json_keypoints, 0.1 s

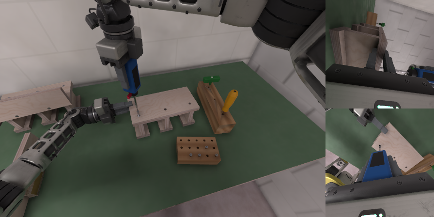R 433 96 287, 0 0 -100, 94 -35 0, 42. L 487 137 107, 30 -95 0, 0 0 100, 18. Base. Head 0 50. Camera 115 0 535, 64 1 -76, 1 -100 0
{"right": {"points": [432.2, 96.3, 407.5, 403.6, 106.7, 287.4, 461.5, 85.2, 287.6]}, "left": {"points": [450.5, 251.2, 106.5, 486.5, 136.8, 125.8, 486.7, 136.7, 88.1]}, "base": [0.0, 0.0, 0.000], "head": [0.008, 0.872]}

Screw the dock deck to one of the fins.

{"right": {"points": [434.5, 91.9, 388.0, 410.5, 101.1, 268.0, 458.8, 82.6, 268.0]}, "left": {"points": [450.1, 251.0, 102.6, 486.5, 136.6, 112.4, 486.5, 136.7, 92.0]}, "base": [-0.1, 0.0, 0.000], "head": [0.010, 0.872]}
